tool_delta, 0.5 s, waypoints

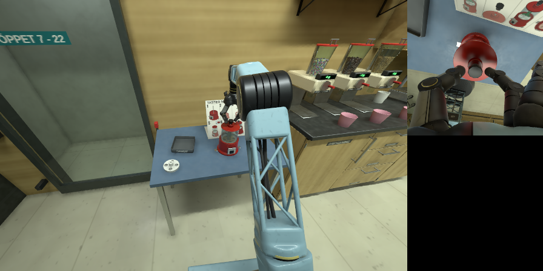R 176 456 818, 0 100 -1, 93 0 36, 43, tips 0 -34 176, 30 124 157, 0 32 178, -30 125 157. Base. Head -6 35. Camera 703, 0 58 81, 100 0 0

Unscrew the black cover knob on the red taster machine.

R500500500500500602501t500500500i500500500m500500500r500499501 B500500500
